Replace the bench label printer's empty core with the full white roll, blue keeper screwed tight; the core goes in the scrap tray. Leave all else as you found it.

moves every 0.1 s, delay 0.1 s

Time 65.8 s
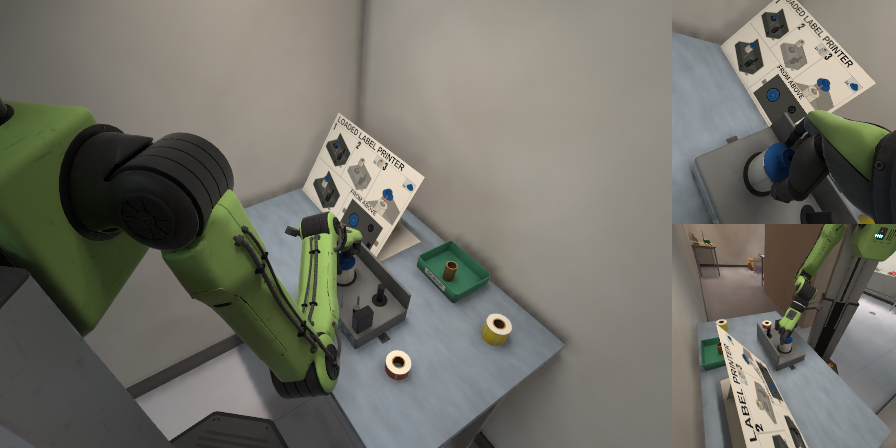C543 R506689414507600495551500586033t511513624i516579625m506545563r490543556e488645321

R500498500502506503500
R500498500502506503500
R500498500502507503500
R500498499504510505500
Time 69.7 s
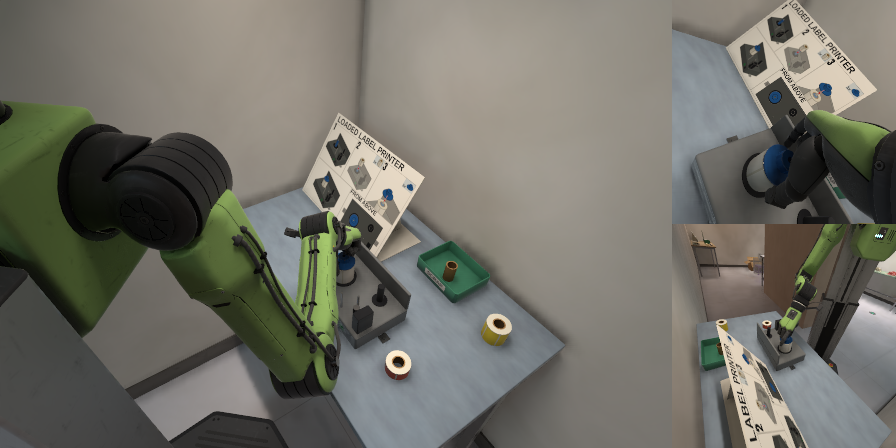C543 R506688415513599495543499590045t515505624i515588626m506543574r490540566e488645321

R497501499497484491500
R497501499498485491500
R498500500499490494500
hold
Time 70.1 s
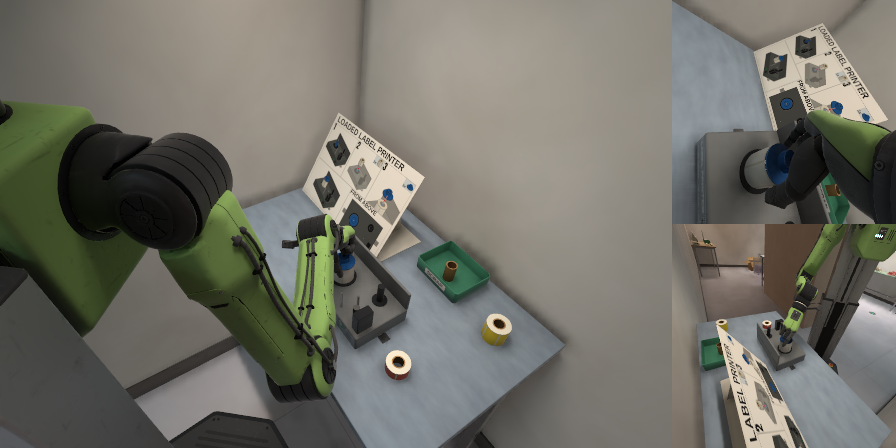C543 R506688414527596495521500598045t515505624i515588626m506543574r490540566e487645320

hold
Rt500504500i500496500
Rt500511500i500489500
Rt500505500i500495500
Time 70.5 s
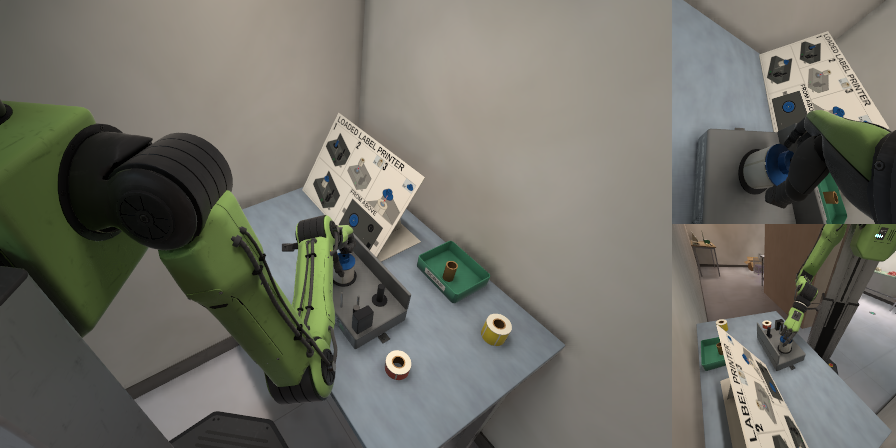C543 R506688415529596495518499598042t515507624i515586626m506543574r490540566e487645319

Rt500501500
Rt500504500i500495500
Rt501513499i501486499m500500497r500500498
Rt501521497i502478496r500500497
Rt501521497i502478496m500500497
Rt501523496i502477495m500500497r500500497
Ri502477496m500500497r500500497
Rm500500497
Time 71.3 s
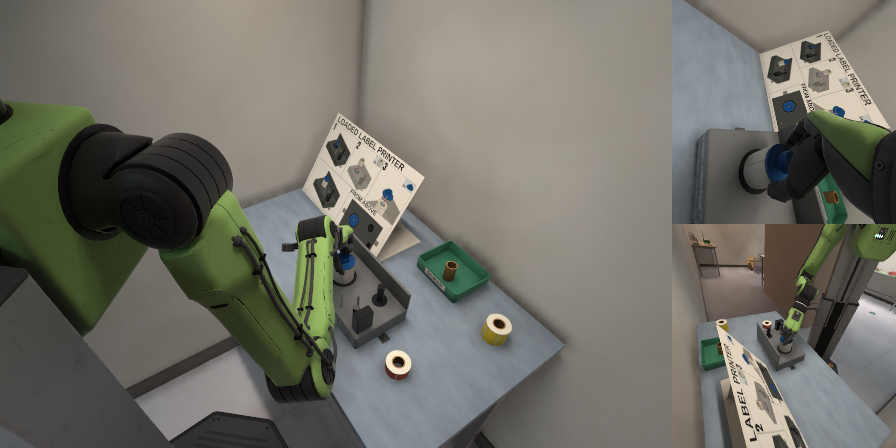C543 R506688415529596495518500598033t515513624i514580625m506543570r490540562e487645319

Rm500500497r500501497
hold
Ri503477496m500500497r500501497
hold
hold
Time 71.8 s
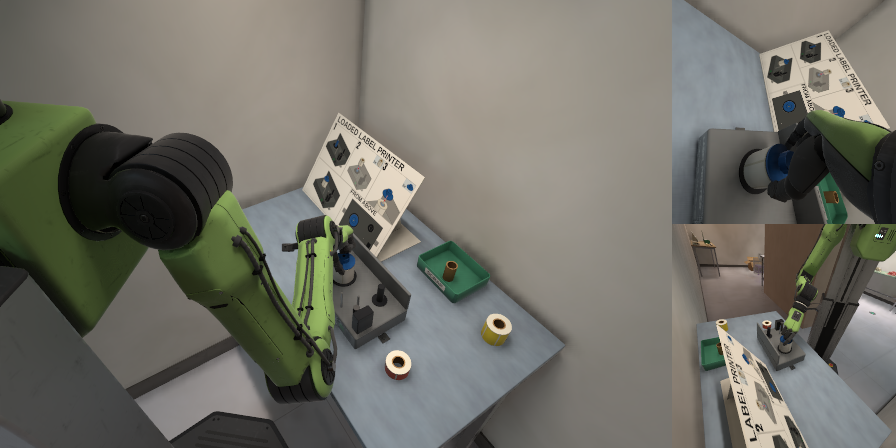C543 R506688415529596495518500598033t515513624i515580625m506544565r490541558e487645319

Rm500501498r500501499
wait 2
R500498500501506504500
R501498500502513508500
R502498500503517509500
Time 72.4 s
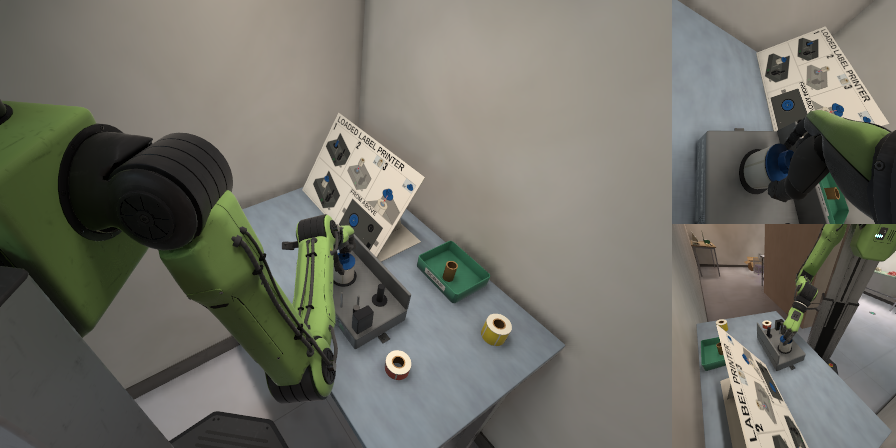C543 R506688415525597494524500597033t514514624i516580626m506545563r490542556e487645320

R502498500504517509500
R502498499504517509500t507521497r500501499
R502498499504516508500
R502498499503510505500t511522497
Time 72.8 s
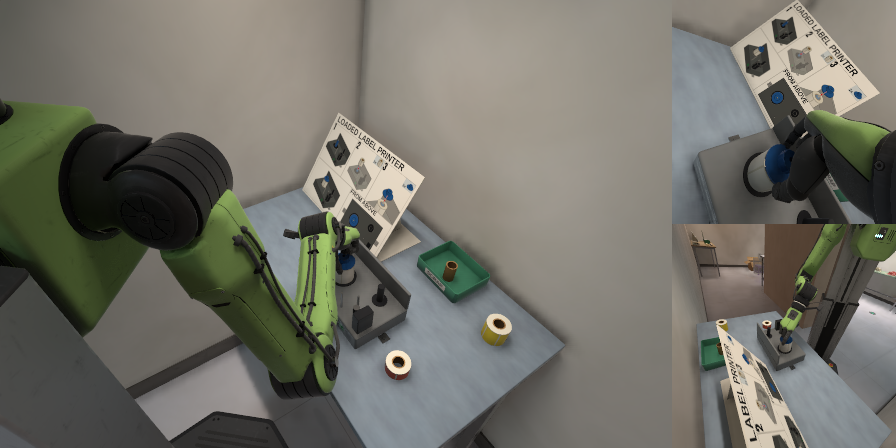C543 R506689415511599495546500589033t509514624i517580626m506545563r490543556e488645321

hold
Rt512522497
R502498499500501500500
Rt509517498i500483497
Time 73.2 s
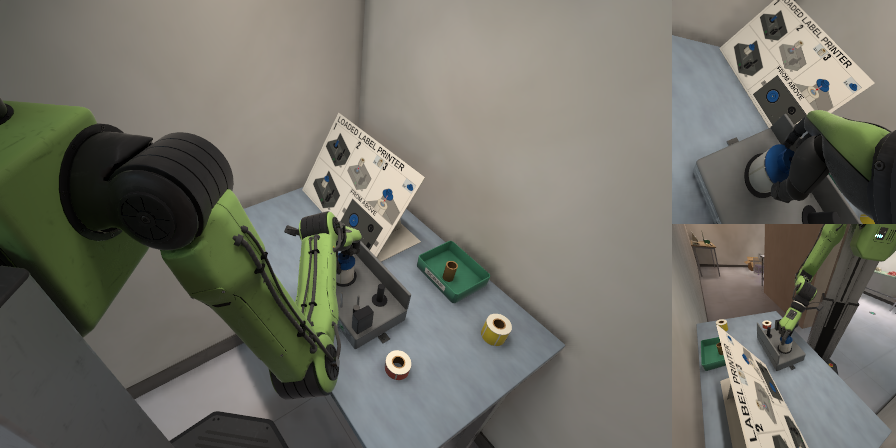C543 R506689415508600496550500586033t511514624i517580626m506545563r490543555e488645321

Rt502506500i499494500
Rt498500500i500501500
Rt498498500i500502500
Rt499497500i500503500
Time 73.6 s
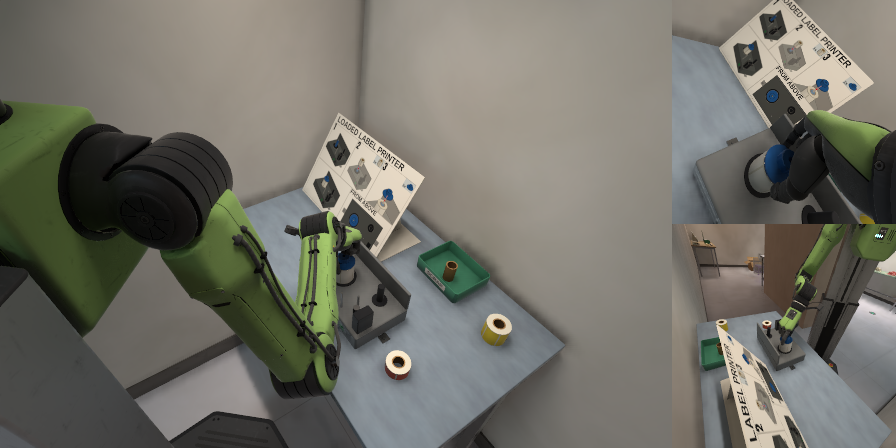C543 R506688415507600496551500586036t510512624i517582626m506545563r490543555e488645321

Rt500496500i500503500
Rt503494500i499506500m500499505r500498504
R500500500t504496500i499504500m500500506r500497506
R499499500t504495500i498505500m500501507r500498507
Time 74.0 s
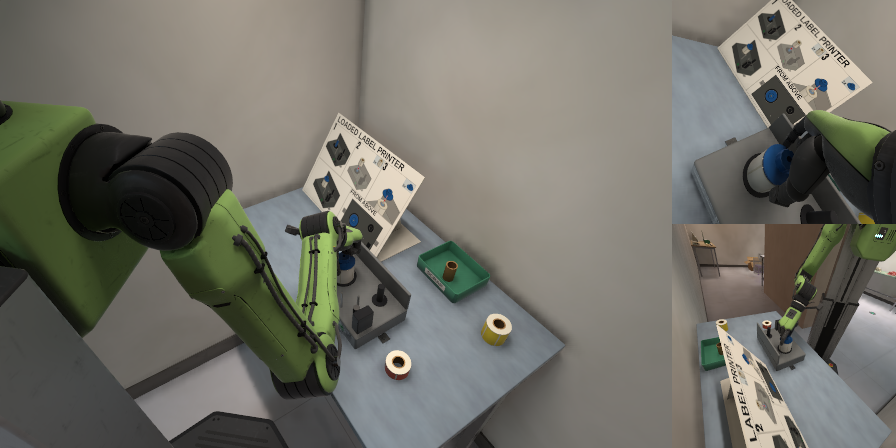C543 R506688414508600496551500586043t511507624i517587626m506544566r490542557e489644321

R500493500501503501500t503491500i499509499m500500506r500499506
R500485500501506502500m500499505r500500505
R502476498501509502500
R503469495502512502500i500501500
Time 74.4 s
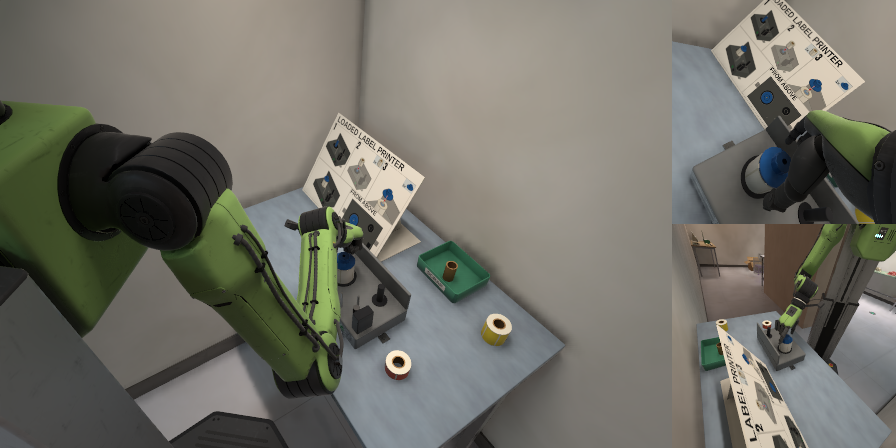C543 R506684414506600497556500583056t515498624i515596625m506544573r490540565e490644321

R507465488502517502500m500500501
R511465481502522502500
R515470475501525502500
R515476474501527502500
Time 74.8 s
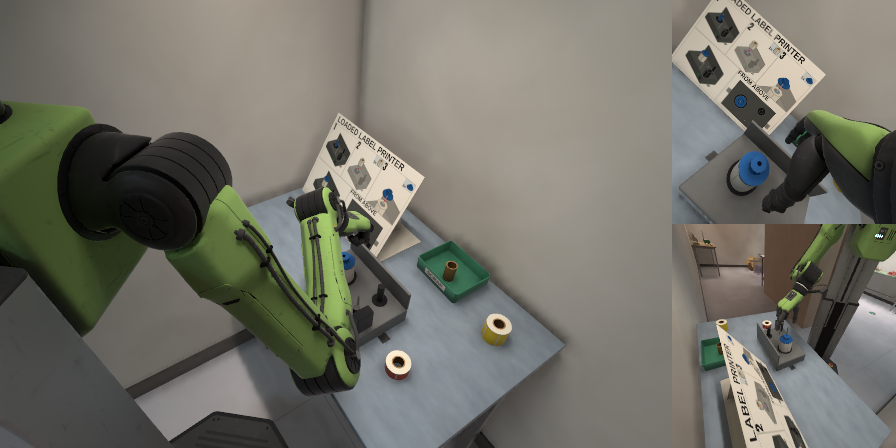C543 R509670409502600499576499565057t515497624i515596625m506543574r490541566e497641321

R513483478501523501500
R509489485501517501500
R505495492500509500500
R502498497500504500500
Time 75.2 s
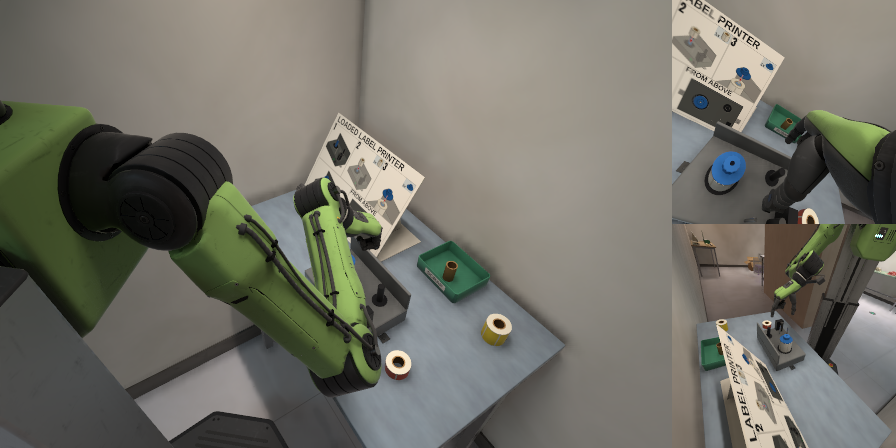C543 R514664401500600501591500540057t515497624i515596625m506543574r490541566e504636319

hold
hold
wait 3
R500501500
hold
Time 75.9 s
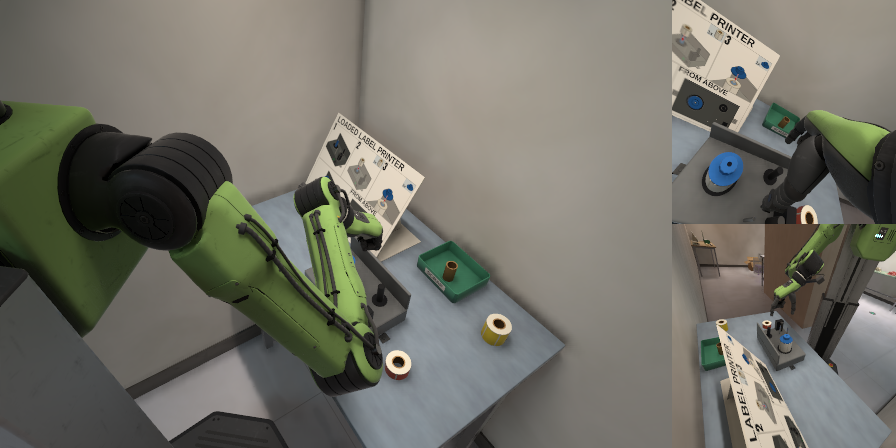C543 R514663400500600501592500539057t515497624i515596625m506543574r490541566e504636319

hold
hold
hold
hold
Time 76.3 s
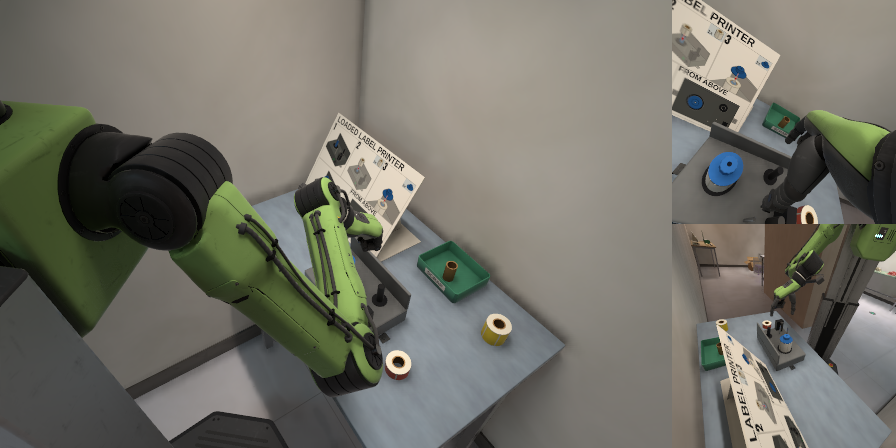C543 R514664400500600501592500539057t515497624i515596625m506543574r490541566e504636319

hold
hold
hold
hold
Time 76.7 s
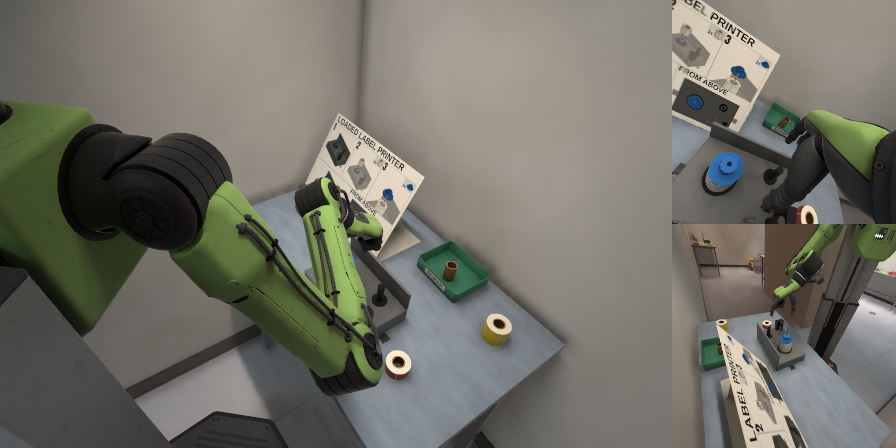C543 R514664400500600501592500539057t515497624i515596625m506543574r490541566e504636319

done
